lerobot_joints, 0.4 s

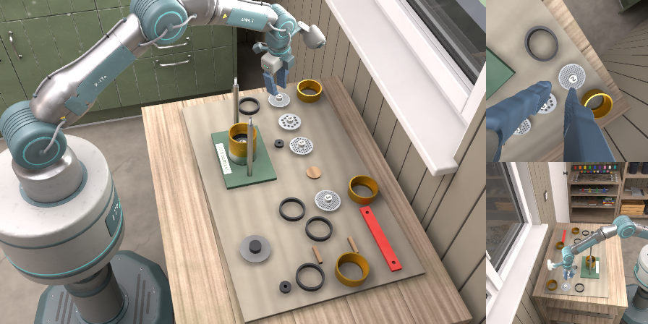R joints -30 55 64 2 54 74, 663 376 110, 9 8 -99, 70 70 12, 28. Torso joints 200. Base. Camera 492 -837 1182, 3 64 -77, 100 -4 0
{"j1.pos": -30.2, "j2.pos": 55.2, "j3.pos": 63.6, "j4.pos": 2.0, "j5.pos": 54.2, "j6.pos": 74.3, "grip.pos": 31, "t1.pos": 200.0, "forward.pos": 0.0, "left.pos": 0.0, "turn_left.pos": 0.0}

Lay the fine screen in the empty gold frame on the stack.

{"j1.pos": -31.9, "j2.pos": 63.0, "j3.pos": 55.6, "j4.pos": 2.2, "j5.pos": 53.6, "j6.pos": 74.0, "grip.pos": 31, "t1.pos": 200.0, "forward.pos": 0.0, "left.pos": 0.0, "turn_left.pos": 0.0}
